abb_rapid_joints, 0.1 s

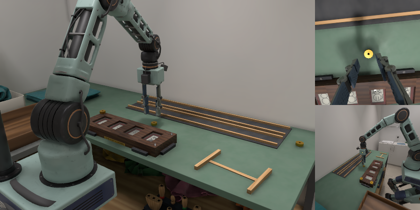R joints -13 30 0 96 0 54 4, 533 119 73, 1 0 -100, 17 -99 0, 44. Torso joints 258. Base. Camera -336 -601 512, 73 58 -35, 61 -79 -3
MoveAbsJ [-13.1,29.8,0.2,95.7,0.0,53.8,3.5], vmax, fine, tool0;
g_MoveTo 43.8;
Set_torso [258.3];
Set_base [0.0,0.0,0.0];

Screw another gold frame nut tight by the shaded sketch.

MoveAbsJ [-12.3,31.3,0.8,96.3,-0.4,51.8,0.4], vmax, fine, tool0;
